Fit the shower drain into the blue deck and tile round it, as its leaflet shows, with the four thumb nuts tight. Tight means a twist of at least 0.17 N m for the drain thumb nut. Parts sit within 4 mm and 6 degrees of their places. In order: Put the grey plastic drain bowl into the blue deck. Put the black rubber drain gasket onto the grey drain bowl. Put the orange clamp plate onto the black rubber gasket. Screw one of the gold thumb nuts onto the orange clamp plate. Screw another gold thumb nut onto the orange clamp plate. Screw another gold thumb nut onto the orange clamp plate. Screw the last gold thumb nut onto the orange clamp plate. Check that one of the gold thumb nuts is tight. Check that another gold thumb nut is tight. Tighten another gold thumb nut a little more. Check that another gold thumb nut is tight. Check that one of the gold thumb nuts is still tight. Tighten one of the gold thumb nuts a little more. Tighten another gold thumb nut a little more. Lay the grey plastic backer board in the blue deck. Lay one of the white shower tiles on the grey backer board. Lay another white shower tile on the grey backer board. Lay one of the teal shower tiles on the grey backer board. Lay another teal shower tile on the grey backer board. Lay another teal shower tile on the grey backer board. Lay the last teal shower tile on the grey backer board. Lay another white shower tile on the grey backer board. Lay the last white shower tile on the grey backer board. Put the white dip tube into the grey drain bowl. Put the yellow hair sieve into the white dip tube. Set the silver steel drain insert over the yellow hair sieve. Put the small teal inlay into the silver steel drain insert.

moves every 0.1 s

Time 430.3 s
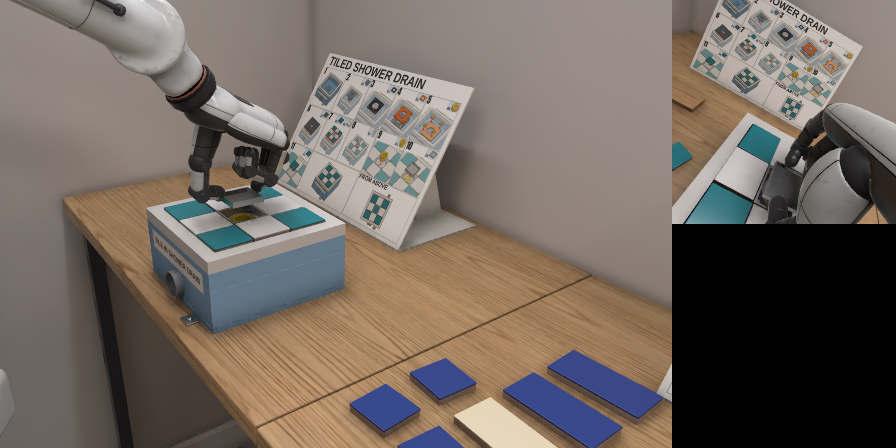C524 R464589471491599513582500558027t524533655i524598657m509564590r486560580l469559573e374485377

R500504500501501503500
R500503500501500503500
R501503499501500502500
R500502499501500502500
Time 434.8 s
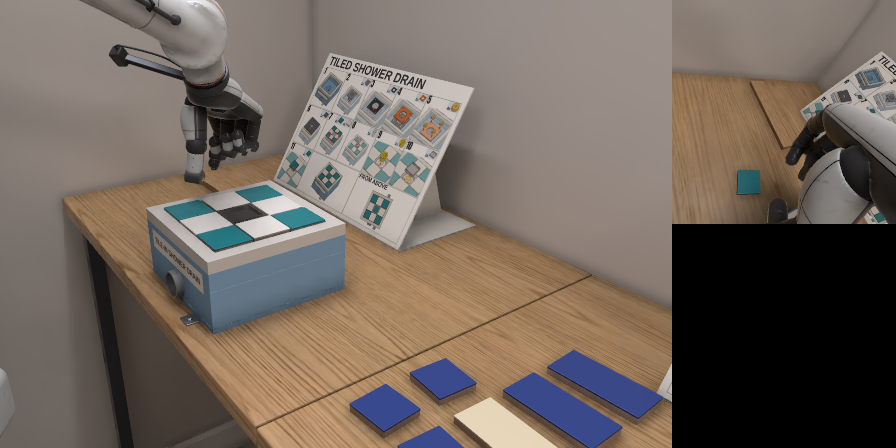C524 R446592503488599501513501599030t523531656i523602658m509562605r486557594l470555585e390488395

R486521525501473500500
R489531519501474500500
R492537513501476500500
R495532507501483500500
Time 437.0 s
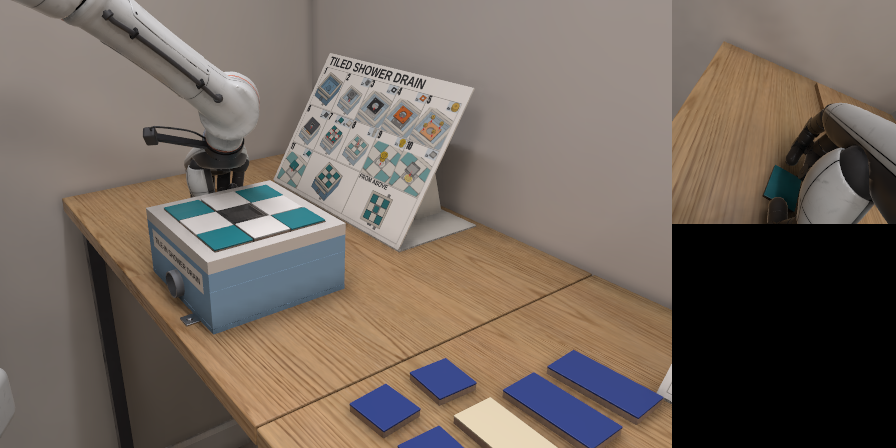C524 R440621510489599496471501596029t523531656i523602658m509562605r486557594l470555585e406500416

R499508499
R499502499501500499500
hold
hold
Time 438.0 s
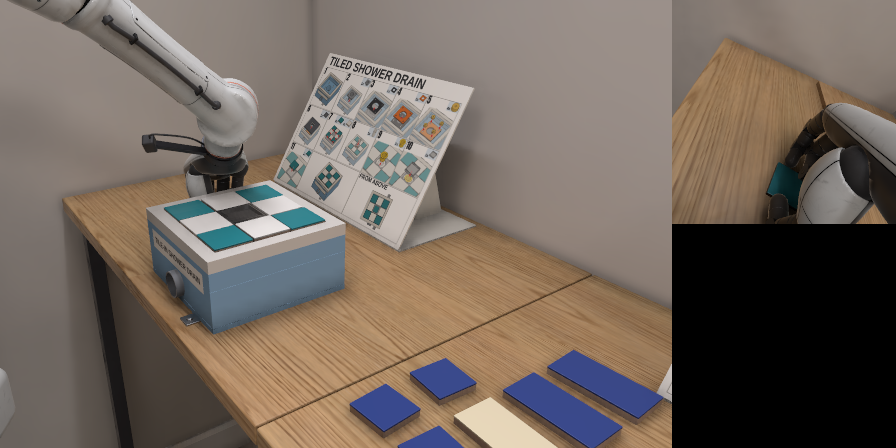C524 R440623510490599497471500596024t523535655i523598657m509562605r486557593l470555584e406500416

Rt501505498i501495498r500500496
Rm500500495r500500496l501501496
Rm500500496r500500496l501501497
Rm500500496r500500496l500501497
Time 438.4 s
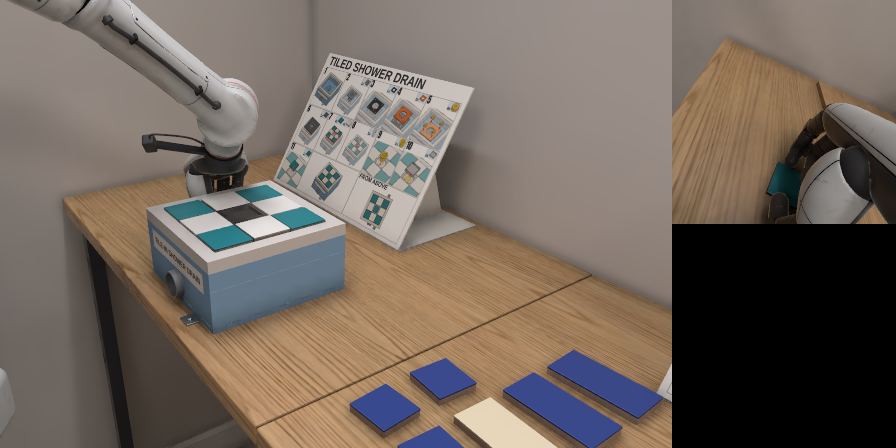C524 R440623510490599497471500596022t524536654i524597656m509562598r486557588l470557579e406500416

Rt500504499m500500496r500501496l500501497
Rm500500496r499501496l500501497
Rm500500496r499501496l500501497
Rm500501497r499501497l500501497
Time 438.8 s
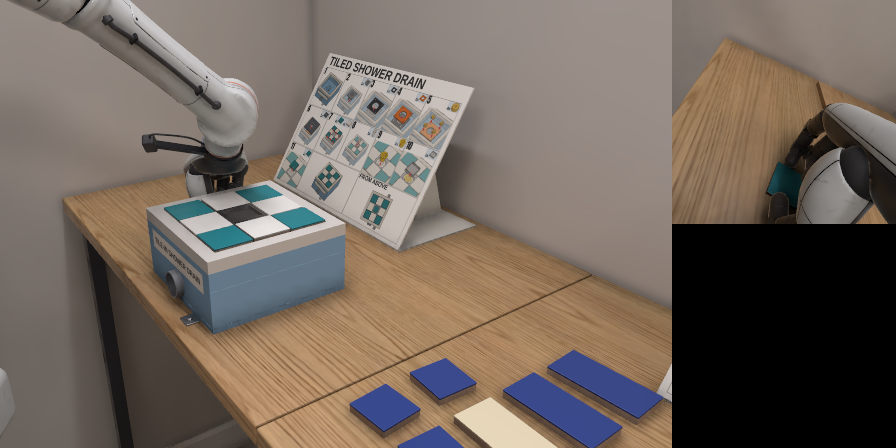C524 R440623510490599497471500596022t524536654i524597656m509562593r486558583l470558575e406500416

hold
Rm500502498r500502498
R500498499
R500490499
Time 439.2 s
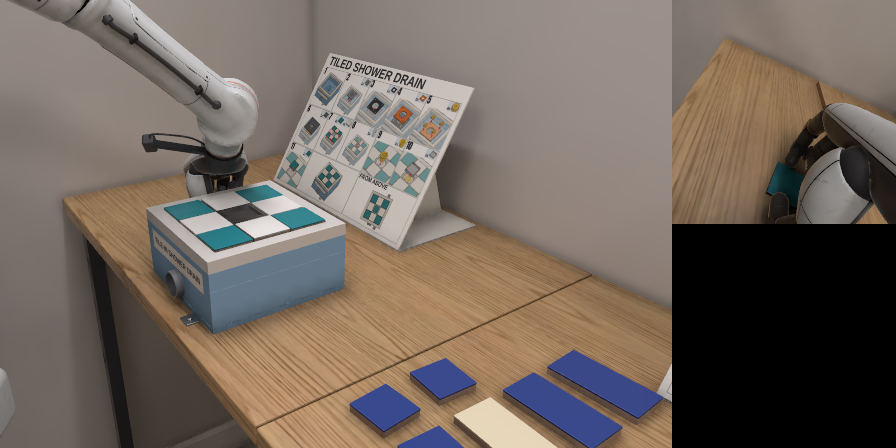C524 R440622510490599497471500596023t524536654i524597656m509564590r486560580l469559573e406500416

R500478499500503500500
R499462499500509500500
R499451498500516500500
R502448493500523500500
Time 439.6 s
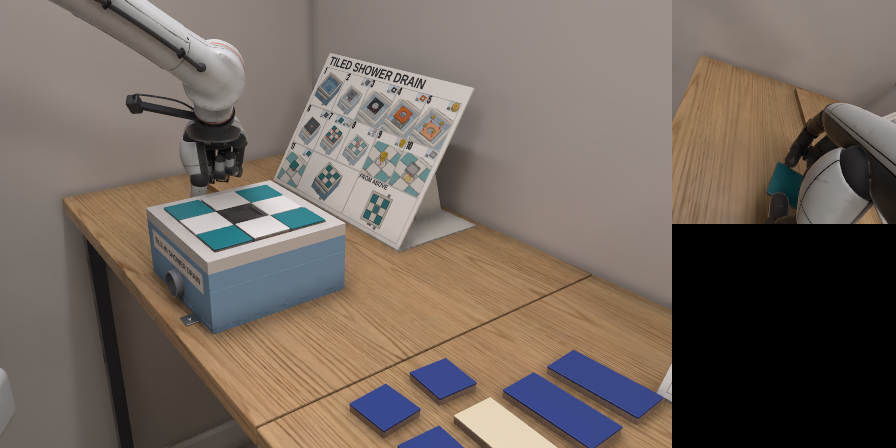C524 R440605510489599499489500599023t524536654i524597656m509564590r486560580l469559573e400495409

R506453487500527500500
R511463479500528500500
R515471472500529500500
R519480465500529500500
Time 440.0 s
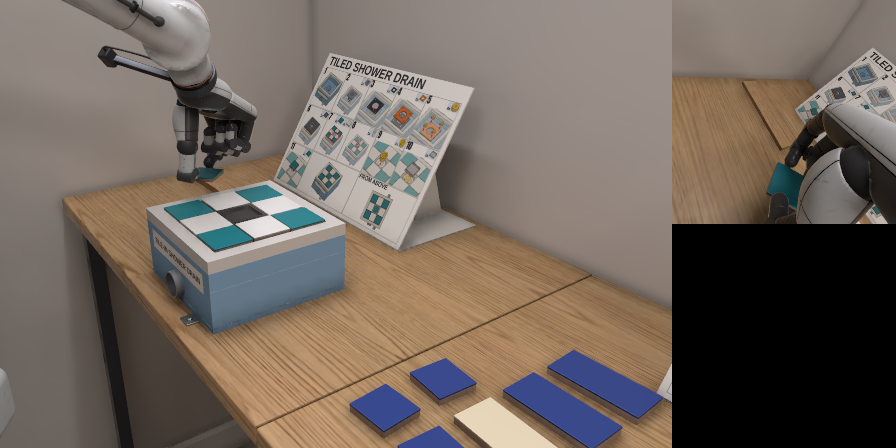C524 R445592502489599504526499596023t524536654i524597656m509564590r486560580l469559573e387487393

R523486460500529499500
R526490455499527499500
R527493453498525499500
R527495453498523499500
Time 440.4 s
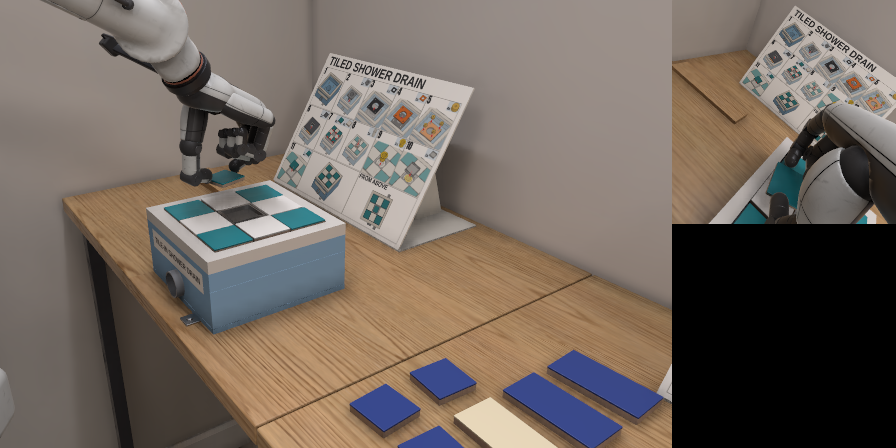C524 R457586482491599509567499574023t524536654i524597656m509564590r486560580l469559573e377485381

R526498456498520499500
R518503469498515500500
R510508482498511500500
R504507492498506499500
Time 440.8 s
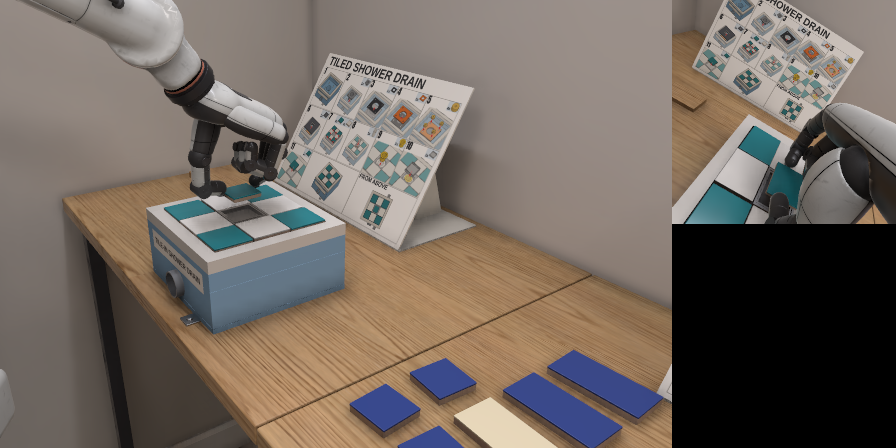C524 R464588471493599511581500559023t524536654i524597656m509564590r486560580l469559573e373485377

hold
hold
hold
hold
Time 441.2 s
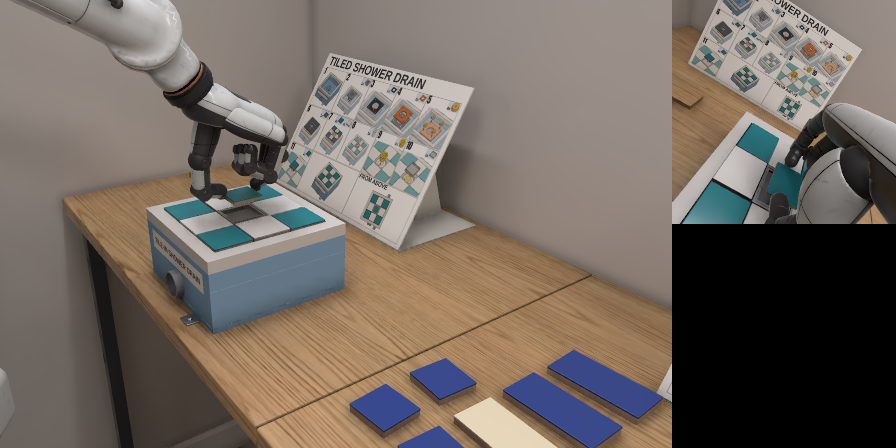C524 R465588471494599510581499558023t524536654i524597656m509564590r486560580l469559573e373485377

R500500500
R500502500500500501500
R500504500500500502500
R500504499501500502500
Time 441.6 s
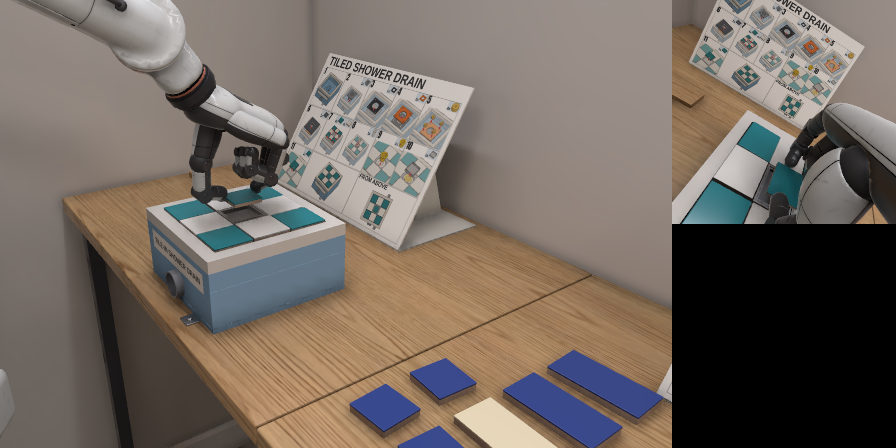C524 R465589471492599510581501558023t524536654i524597656m509564590r486560580l469559573e374485378

R500504499501500503500
R500504499501500503500
R500504500501500503500
R500503500501500503500
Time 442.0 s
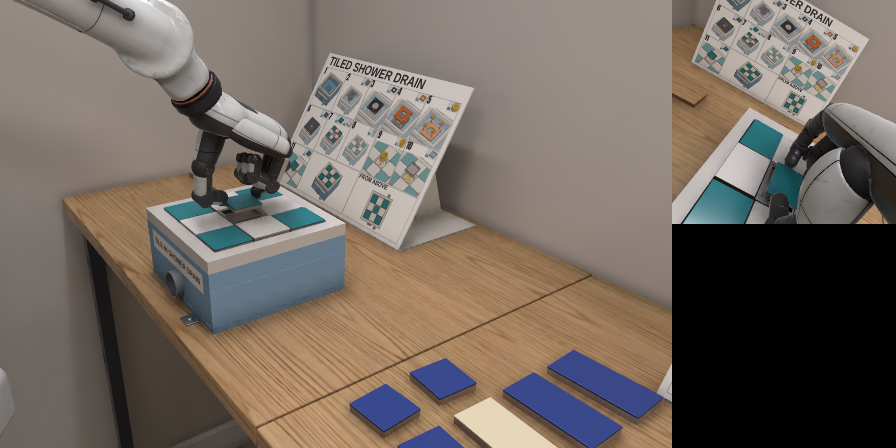C524 R465591471488599511581503558023t524536654i524597656m509564590r486560580l469559573e376485379

R500503500501500503500
R500504499501500503500
R500505499501500503500
R500504500
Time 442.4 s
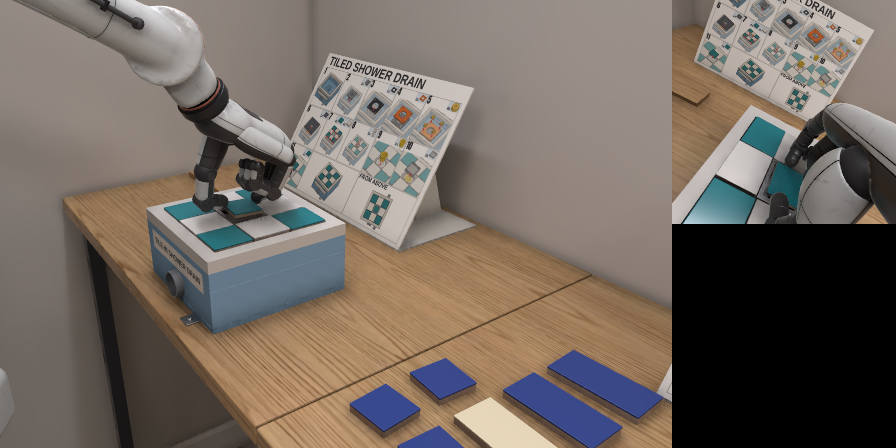C524 R464593471483598512581507558023t524536654i524597656m509564590r486560580l469559573e378485380

R500504500
R500502499
R501501499
R501500499500501497500
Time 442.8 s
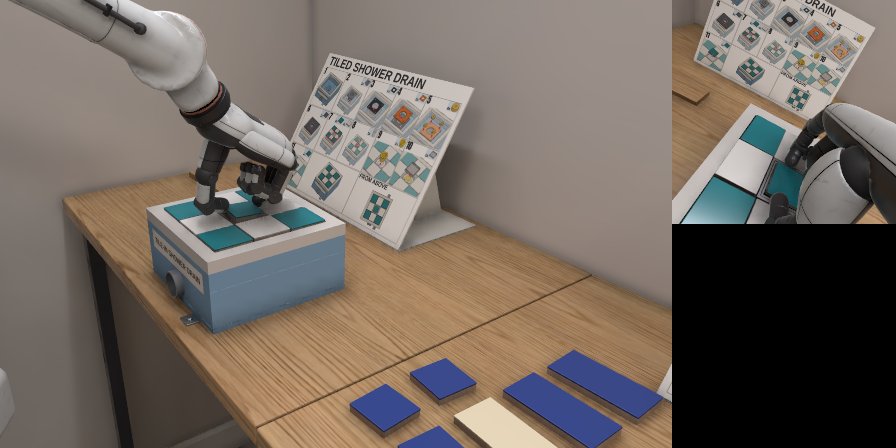C524 R465594471483598512581506558023t524536654i524597656m509564590r486560580l469559573e378485381

R500501500499501494500
R497502500499500493500
R497502500499499494500
R498501500
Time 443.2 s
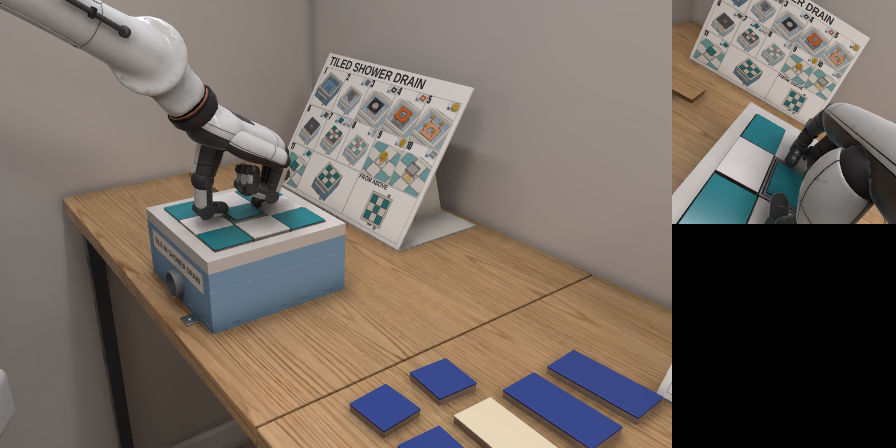C524 R465595471492599511581500558023t524536654i524597656m509564590r486560580l469559573e376485379

R499500500500500499500
hold
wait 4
R500500501
hold
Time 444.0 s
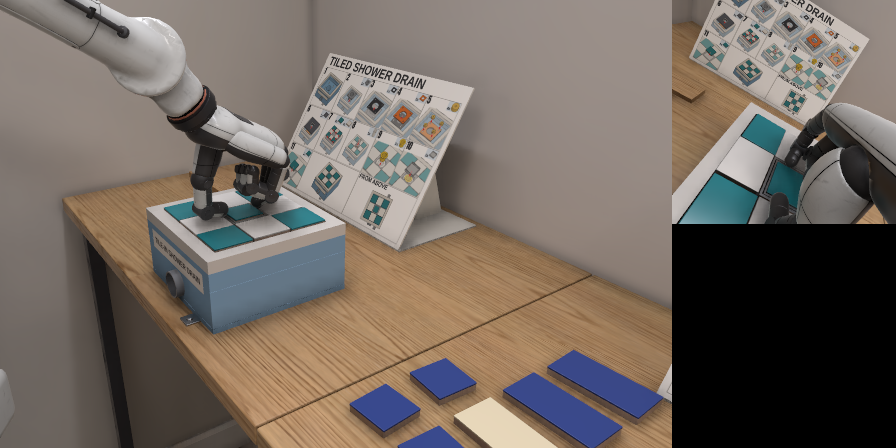C524 R465595471492599511581500558023t524536654i524597656m509564590r486560580l469559573e376485379

hold
hold
Rt500502500i500498500
Rt500499500i500499500
Ri500501500
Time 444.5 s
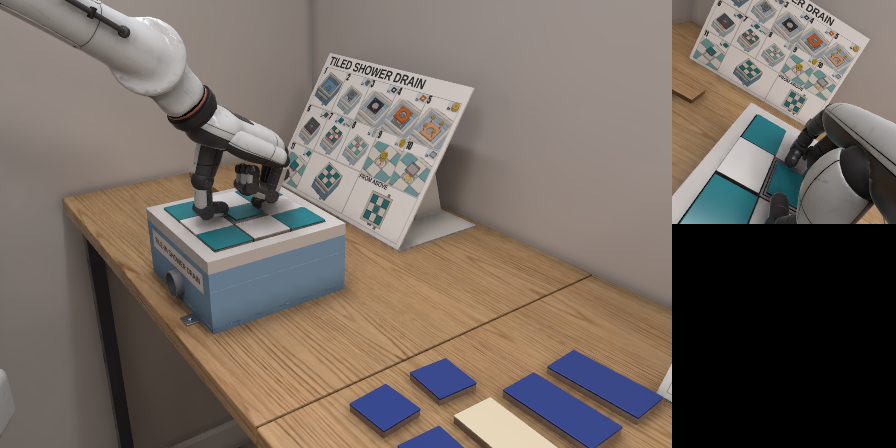C524 R465595471492599511581500558023t524536654i524597656m509564590r486560580l469559573e376485379

Rt500498500i500502500
Rt500498500
hold
Rt500498500
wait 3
Ri500501499
hold
Ri500501500r501500500l499500500
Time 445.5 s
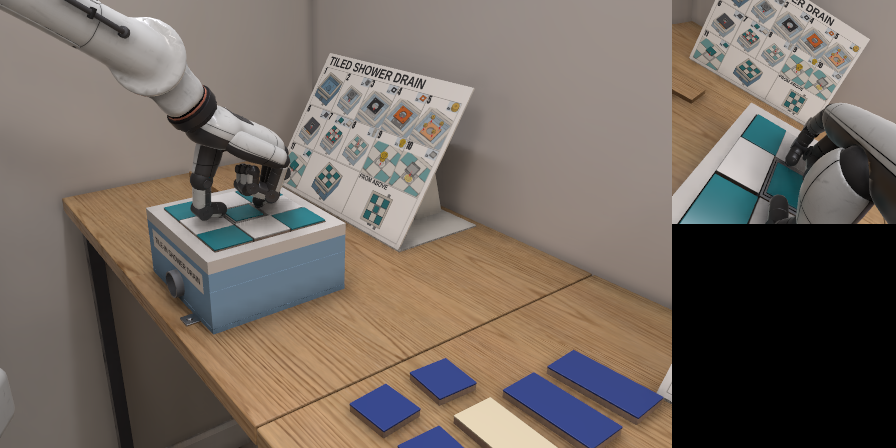C524 R465595471492599511581500558027t524534654i524600656m509564590r486560580l468559573e376485379

hold
Rt500500501i500500501
R499494500499500499500i500499500r499500500l501500500
R499485500t500501501l501500500
R497470499498500498500t498496506i498505506m500499504r499499503l501498503
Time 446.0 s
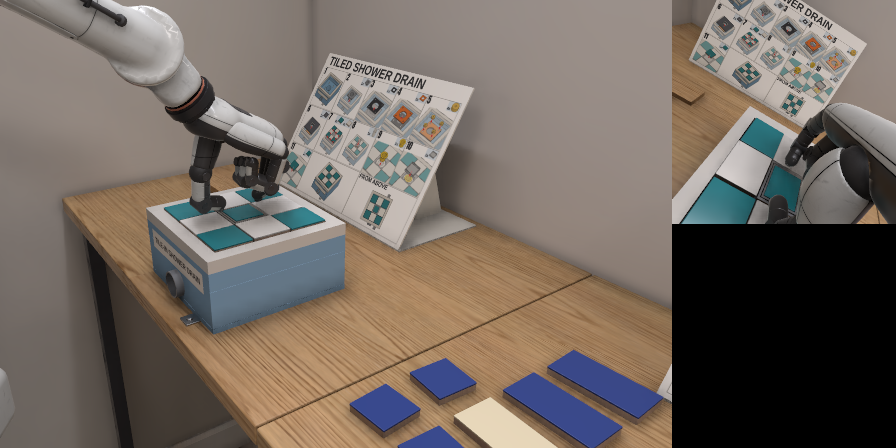C524 R465591471493599510581499558027t524534655i524599656m509564590r486560581l469559573e375485378

R495456497495500497500t496491514i498511517m500498509r500496505l501498505
R491448494493500497500t498487519i499510519m500498511r500498509l501499504
R489447491493500497500t502489515m500500509r500500506l501499508
R489453491494500497500t502494508i500504506m500500506r500499504l501499506
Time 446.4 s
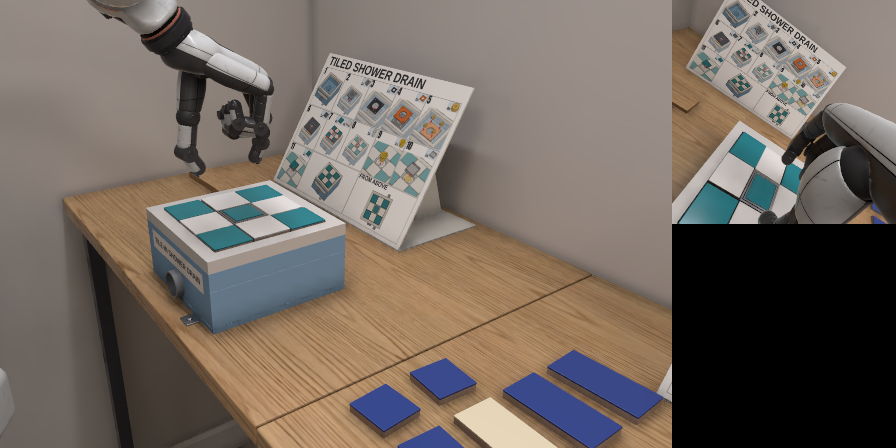C524 R461570467499600502582499558046t522519675i522611676m509562602r486558589l469556581e367486371

R492465493496500498500t500498502m500500504r500500503l501499505
R495479496t499500500i499503501r500500503
Rr500500503l500500501
R500498500499500501500t500499500l500500501
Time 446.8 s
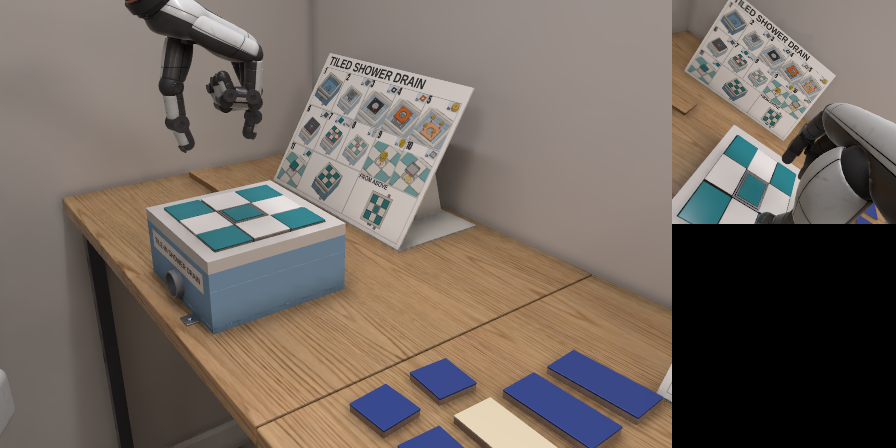C524 R460562466501600500582499558048t522519676i521614678m509562605r486557593l470556584e364486367

R500500500r500500502
hold
hold
hold
